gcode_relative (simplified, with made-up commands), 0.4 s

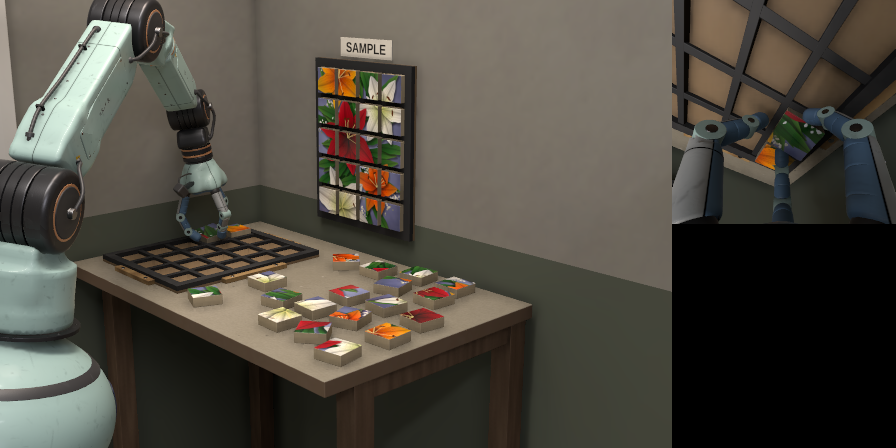R 491 335 32, 15 -6 -99, 4 100 -6, 49, tips 0 -28 145, 30 15 146, -32 15 146. Base. Camera -569 -1231 542, 64 72 -26, 75 -67 -1

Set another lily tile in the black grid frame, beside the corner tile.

G91 G1 X0.3 Y0.3 Z0.1 A-0.5 B-0.2 C0.0 S66.3
M100 (thumb) 0.0 -13.7 1.4
M100 (index) 14.1 8.3 1.7
M100 (middle) -13.7 8.4 2.0
